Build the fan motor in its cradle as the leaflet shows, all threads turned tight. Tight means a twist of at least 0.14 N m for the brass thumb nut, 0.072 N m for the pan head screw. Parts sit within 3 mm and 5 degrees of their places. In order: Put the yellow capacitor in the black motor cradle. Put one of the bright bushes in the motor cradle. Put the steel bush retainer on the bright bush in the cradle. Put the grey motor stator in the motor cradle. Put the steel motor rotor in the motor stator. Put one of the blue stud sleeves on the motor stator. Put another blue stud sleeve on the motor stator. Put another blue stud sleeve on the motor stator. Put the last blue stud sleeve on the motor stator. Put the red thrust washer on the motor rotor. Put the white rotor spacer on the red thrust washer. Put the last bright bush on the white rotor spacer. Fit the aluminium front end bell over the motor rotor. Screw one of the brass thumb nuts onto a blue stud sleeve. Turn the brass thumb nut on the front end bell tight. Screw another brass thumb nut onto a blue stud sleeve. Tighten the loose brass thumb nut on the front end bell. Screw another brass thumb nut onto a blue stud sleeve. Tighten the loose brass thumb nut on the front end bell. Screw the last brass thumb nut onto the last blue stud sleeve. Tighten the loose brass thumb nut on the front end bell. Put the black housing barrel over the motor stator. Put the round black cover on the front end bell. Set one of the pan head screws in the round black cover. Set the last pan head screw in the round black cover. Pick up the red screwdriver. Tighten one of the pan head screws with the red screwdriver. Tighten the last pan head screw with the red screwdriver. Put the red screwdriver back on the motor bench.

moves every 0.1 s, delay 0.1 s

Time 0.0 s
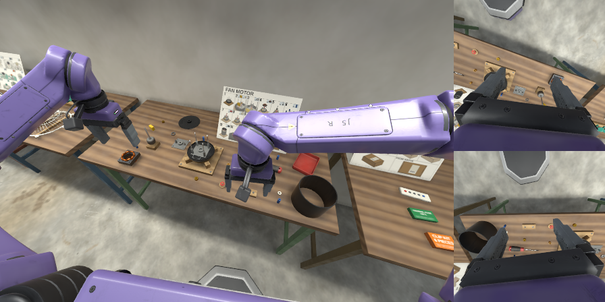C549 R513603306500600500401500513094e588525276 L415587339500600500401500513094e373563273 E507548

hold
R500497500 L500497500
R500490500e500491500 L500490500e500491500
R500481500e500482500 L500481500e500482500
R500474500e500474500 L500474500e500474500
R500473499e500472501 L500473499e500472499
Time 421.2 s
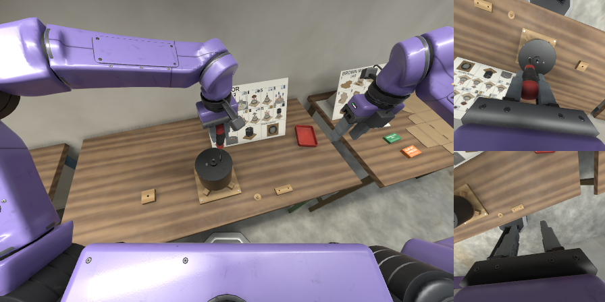C558 R583589322500600500600500507046e630561257 L493595325501600500403501474029e417524292 E500557

L500504500500569499500
L500504501500546500500
hold
hold
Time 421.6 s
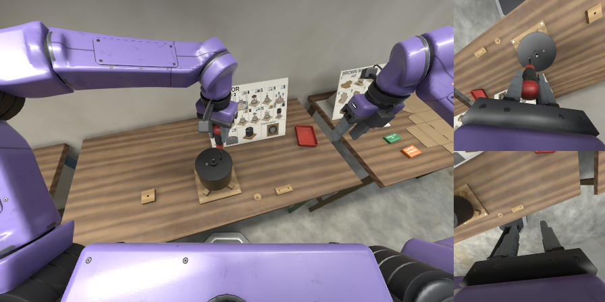C558 R583589322500600500600500507046e630561257 L493595325501600499411501546029e417525293 E500557

hold
hold
L500504500500501499500
hold
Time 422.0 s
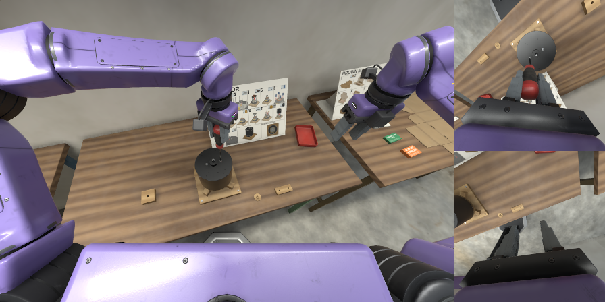C558 R583589322500600500600500507046e630561257 L493595325500600499415501553029e417525293 E500557

hold
L500504501
L500501501500498499500
L500496501500494499500
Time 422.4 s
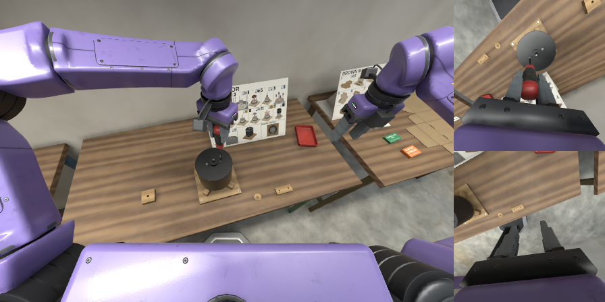C558 R583589322500600500600500507046e630561257 L493595325501600499416501554029e417525293 E500557

L500492501500480500500
L500492500500459500500
L501493500500439500500
L501496499499427501500
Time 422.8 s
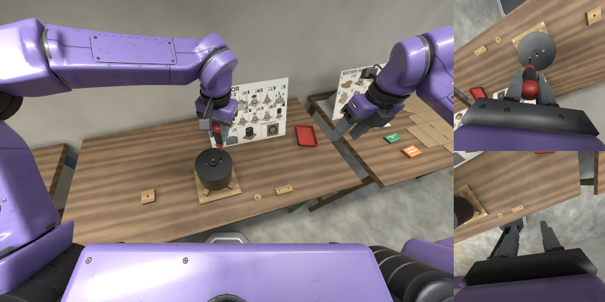C558 R583589321500600500600500507046e630561257 L493593325501600499405501532029e416525292 E500557

L500498499499422501500e505492495
L500498500499420501500
L500498500499420501500
L500498500500419501500
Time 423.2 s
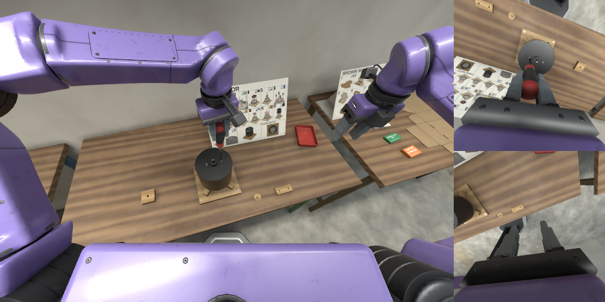C558 R583589321500600500600500507046e630561257 L493592325501600499412500453029e418523291 E500557

L500498499500419501500
L500499499500419501500e506490493
L500499499500419501500
L500499499500419501500
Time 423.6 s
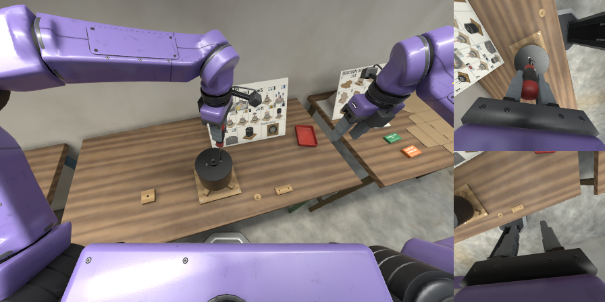C558 R583589321500600500600500507046e630561257 L493592325500600499477499403029e419521289 E500557

L501498500500419501500
L501498500500419501500e508489491
L500498500500419501500
L500498499500419501500
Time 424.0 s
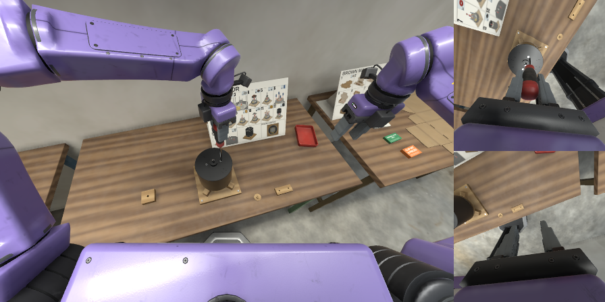C558 R583589321500600500600500507046e630561257 L493591325500600499558499419029e421518287 E500557

L500498499500419501500
L500498499500419501500e512487488
L500499500500419501500
L500498500501419502500
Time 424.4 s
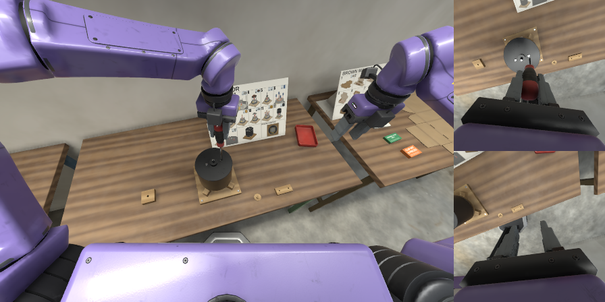C558 R583589321500600500600500507046e630561257 L494591325500600499599500490029e424514284 E500557

L501498500501419502500
L501498499501419502500e517486484
L501499499500431501500
L500499500500454500500
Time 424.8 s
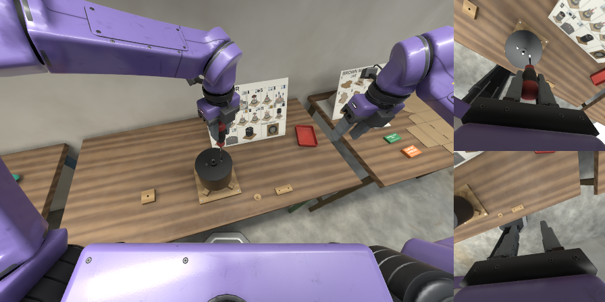C558 R583589321500600500600500507046e630561257 L494591325499600499573502568029e428510280 E500557

L499499500500476500500
hold
hold
hold
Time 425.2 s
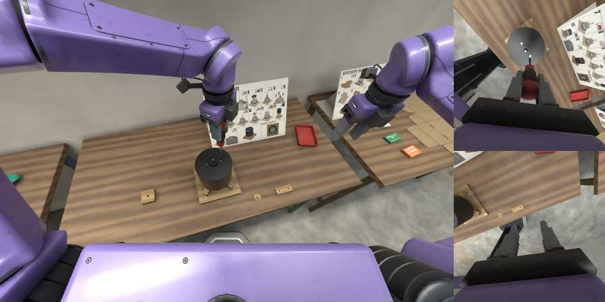C558 R583589321500600500600500507046e630561257 L494590325499600499550502587029e431508278 E500557

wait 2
L498504501
L496507502
L496509502
L497509501
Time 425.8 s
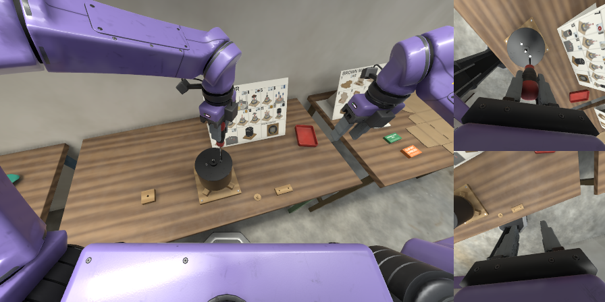C558 R583589321500600500600500507046e630561257 L493591325499600499550502587029e430508278 E500557

L499508500
L500507500
L500506500
L500505500500503500500
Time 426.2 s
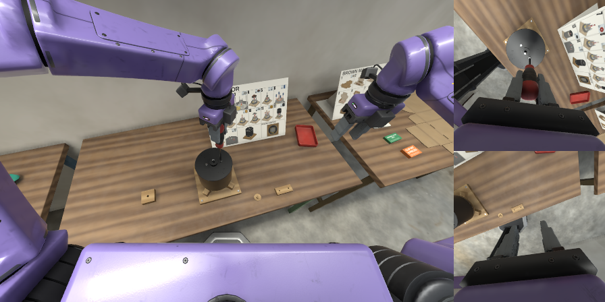C558 R583589321500600500600500507046e630561257 L493594325499600499550502587029e430509279 E500557

L499504500500522500500
L499503500500544500500e492506507
L499503500500562500500
L499503501500571500500
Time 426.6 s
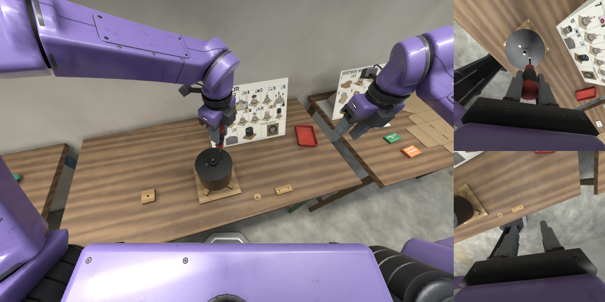C558 R583589322500600500600500507046e630561257 L493595326499600499563501577029e429510280 E500557

L499503500500574500500
L499503500500575500500e488512512
L499503500500576500500
L499503501500577500500
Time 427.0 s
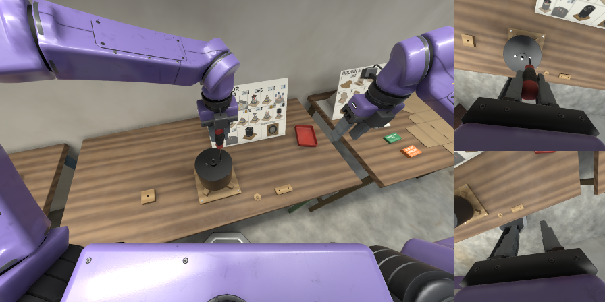C558 R583589321500600500600500507046e630561257 L493595325499600501599501514029e425513284 E500557

L499503501500577500500
L499503501500577500500e491510509
L499503501500576500500
L499503500500577500500
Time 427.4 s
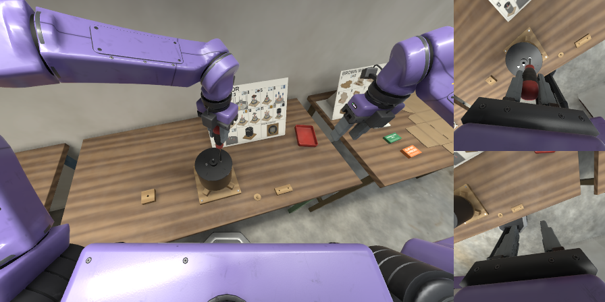C558 R583589322500600500600500507046e630561257 L493595326499600501579501439029e422517287 E500557

L500503500500577500500
L500503500500574501500
L500503501500555501500
L499503501500534500500
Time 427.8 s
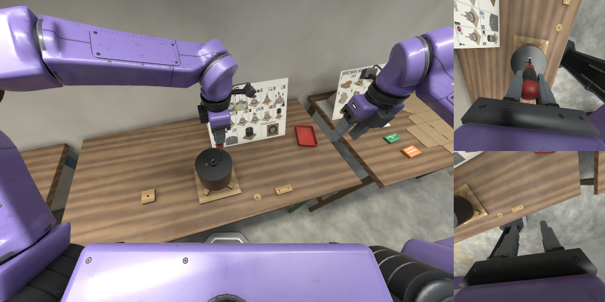C558 R583589321500600500600500507046e630561257 L493595325500600501513501401029e419519289 E500557

hold
hold
hold
hold
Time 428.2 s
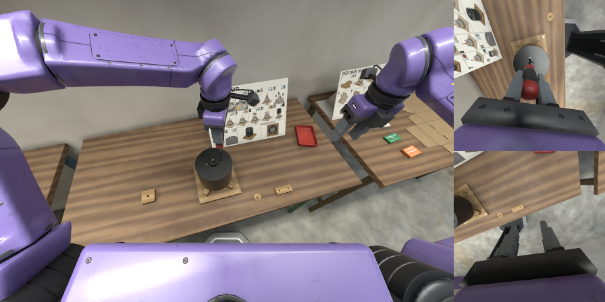C558 R583589322500600500600500507046e630561257 L493595326501600501485501401029e418521290 E500557

L500497500500498501500
L500490500500494501500
L499477500500489501500
L498466499500482500500e502485485
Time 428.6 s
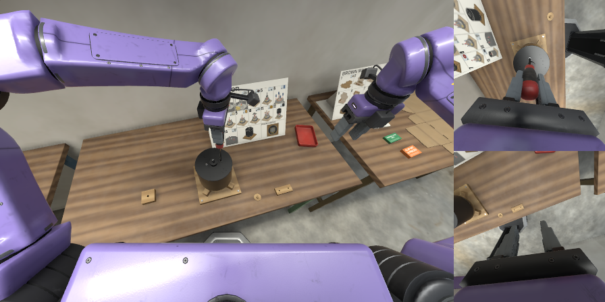C558 R583589321500600500600500507046e630561257 L493594325501600501486501401029e418520289 E500557

L496467498500467499500
L495476498500452499500
L493487498499440499500
L493494499499435500500
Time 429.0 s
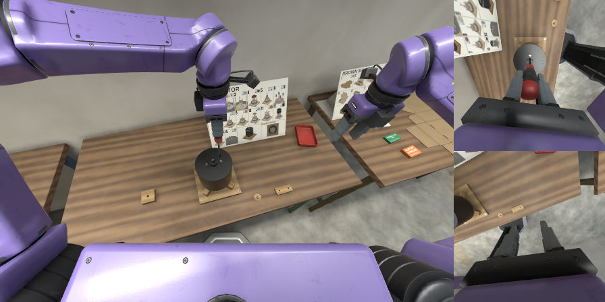C558 R583589321500600500600500507046e630561257 L492585325501600501515501401029e419516285 E500557

L493498499499433500500
L493499498499432500500e502490488
L493499497499431500500e502489487
L493499497499431499500e502489486
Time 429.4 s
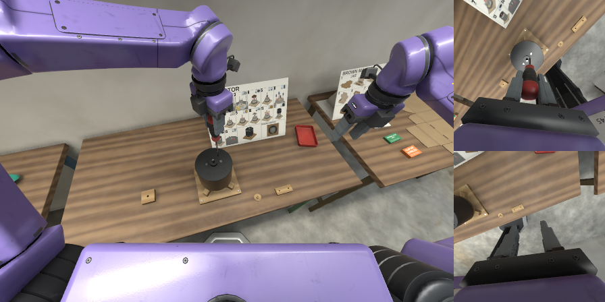C558 R583589321500600500600500507046e630561257 L490584325501600501574500433029e419514282 E500557

L492499498500431500500e503489486
L492499498499431500500e503489486
L492499498499431500500e505489485
L492499498499431500500
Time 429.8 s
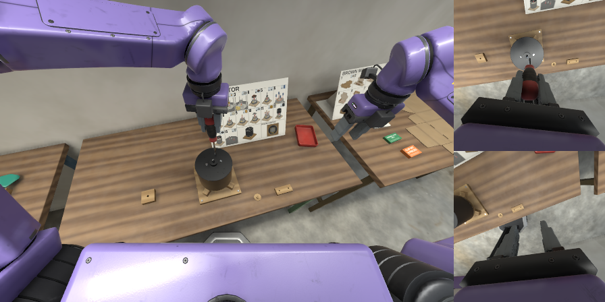C558 R583589321500600500600500507046e630561257 L488584324501600500600499500029e419510278 E500557

L493499498499431500500
L493499498499431500500
L493499498499431500500e502494490
L492499498499431500500e499495492
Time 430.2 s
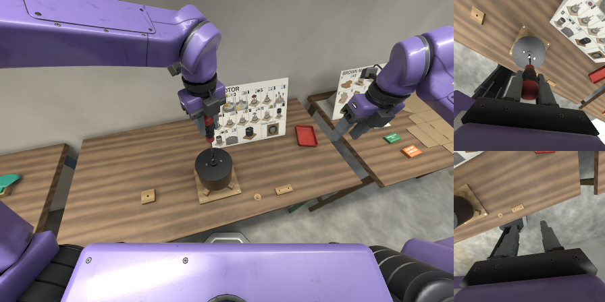C558 R583589321500600500600500507046e630561257 L485583324501600500575499566029e421507273 E500557

L492499498499431500500e496498496
L492499498499431500500e493500498
L492499498499431501500e494500497
L493499498499431501500
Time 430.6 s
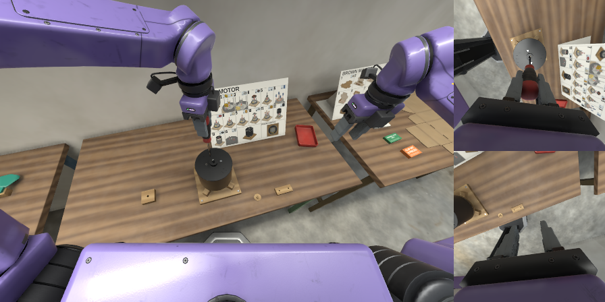C558 R583589321500600500600500507046e630561257 L483583323501600500512500599029e420506271 E500557

L493500498499431501500
L494503498499434500500
L495513498499447500500
L496522498499462500500
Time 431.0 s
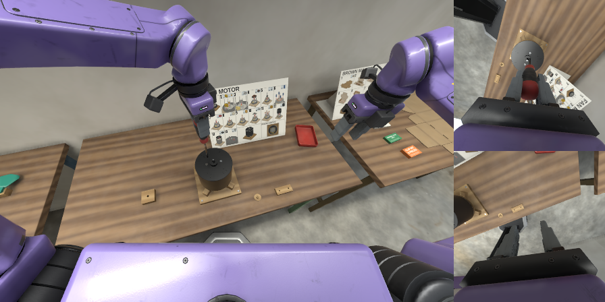C558 R583589321500600500600500507046e630561257 L481583322501600499443501582029e421505269 E500557

L497521499499478500500
L498514500
L499506500500495500500
hold
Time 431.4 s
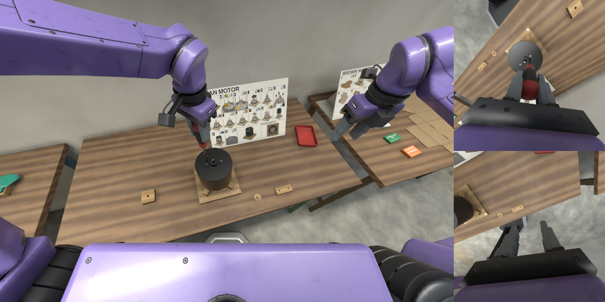C558 R583589321500600500600500507046e630561257 L480589322501600499419502559029e423504269 E500557

hold
hold
hold
hold
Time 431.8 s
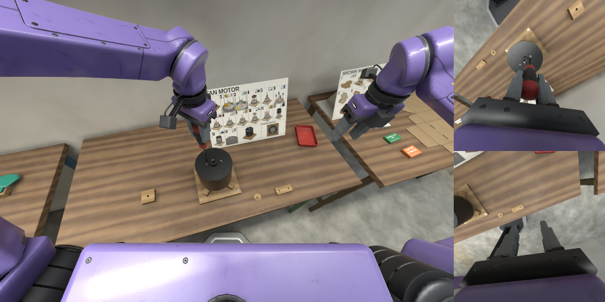C558 R583589321500600500600500507046e630561257 L480590322501600499418501558029e423504269 E500557

L499504498
L498507497
L498509497e502499499
L499509498e504499499
L500508499e505498499
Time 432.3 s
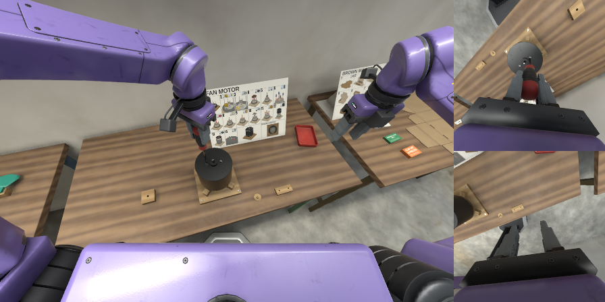C558 R583589321500600500600500507046e630561257 L479592321501600499418501558029e423504269 E500557

L500507500e505499499
L500506500e504499500
L500505500500504500500e502500501
L500504499500523500500e495503505
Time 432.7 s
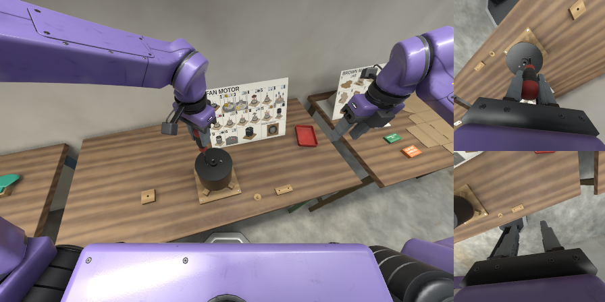C558 R583589321500600500600500507046e630561257 L479594321501600499418501558029e424504269 E500557

L500504499500545500500e487508511
L499504500500564500500e482512515
L499504500499573499500e480514517
L499504501499577499500
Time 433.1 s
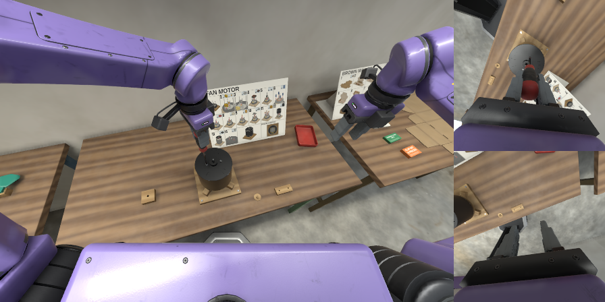C558 R583589322500600500600500507046e630561257 L479594321499600499451500587029e422505271 E500557

L499504500499578499500
L499504500499579499500
L499504500499579500500
L499504500499580500500
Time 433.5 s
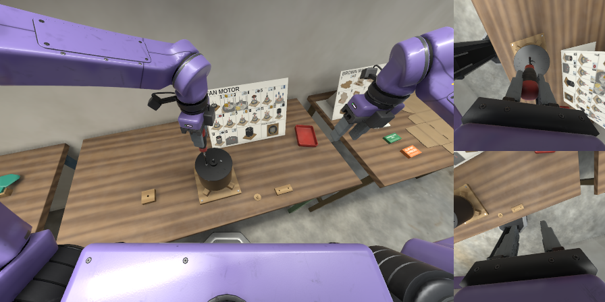C558 R583589321500600500600500507046e630561257 L479594322499600499530501595029e417509275 E500557

L499505500499579500500
L499505500499579500500e489513510
L499505500499579500500e490512509
L499505500499579500500e491511508
